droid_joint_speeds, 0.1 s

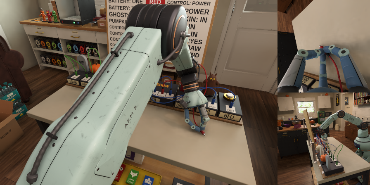R joints 9 44 75 -28 77 -38, 461 -204 18, -45 -42 -79, 59 52 -61, 1, tips 0 -5 141, 10 1 143, -10 2 143. Torso joints 200. Base. Camera -41 -135 491, 77 30 -56, 36 -93 0

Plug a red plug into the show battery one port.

[0.03, -0.54, 0.52, 0.04, -0.54, 0.34, 1.00, 0.000, 0.000, 0.000, 0.003, 0.012, 0.000, 0.000, 0.000, 0.000, 0.000, 0.000, 0.000, 0.00]
